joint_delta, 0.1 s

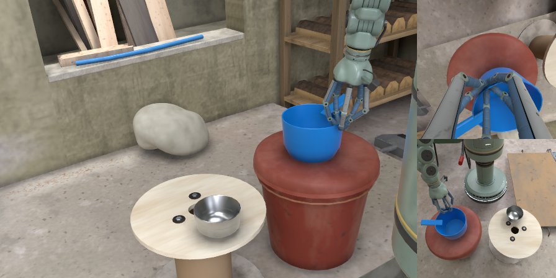R joints 5 27 19 16 2 9 -65, 521 -217 443, 14 3 -99, 92 36 14, 2, tips 0 -4 190, 8 -3 190, 5 7 190, -5 7 190, -8 -3 190. Torso joints 41. Camera -247 616 969, 79 -43 -45, -51 -86 -7

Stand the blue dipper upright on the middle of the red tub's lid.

R500500500500505499495525t500522489i470508483m484475485r516476485l531507483
